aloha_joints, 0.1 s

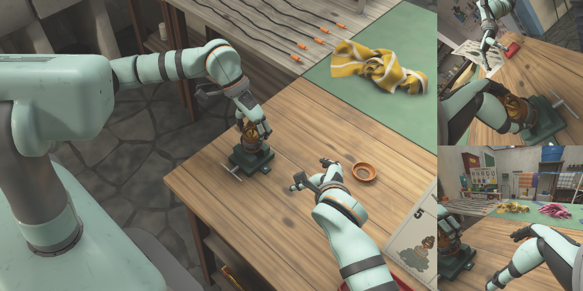R joints 46 56 -40 121 60 -59 104, 507 -89 129, 5 70 -71, 100 -7 0, 81, tips 13 -10 103, 18 89 104, 3 90 105. L joints 65 48 -47 91 -110 82 120, 522 99 109, 0 0 -100, -11 99 0, 43, tips 13 -12 104, 18 -68 105, 3 -66 106. Torso joints 230. Base. Camera 62 -326 839, 40 48 -78, 72 -69 -6
[1.142, 0.833, -0.821, 1.585, -1.919, 1.435, 2.095, 0.53, 0.013, -0.012, 0.104, 0.018, -0.068, 0.105, 0.003, -0.066, 0.106, 0.795, 0.978, -0.705, 2.103, 1.039, -1.032, 1.815, 1.00, 0.013, -0.010, 0.103, 0.018, 0.089, 0.104, 0.003, 0.090, 0.105, 0.230, 0.000, 0.000, 0.000]

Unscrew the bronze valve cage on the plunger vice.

[1.238, 0.788, -0.908, 1.413, -1.777, 1.592, 1.639, 0.59, 0.013, -0.008, 0.104, 0.018, -0.071, 0.105, 0.004, -0.070, 0.105, 0.795, 0.977, -0.705, 2.101, 1.040, -1.031, 1.813, 1.00, 0.013, -0.010, 0.103, 0.018, 0.089, 0.104, 0.003, 0.090, 0.105, 0.230, 0.000, 0.000, 0.000]
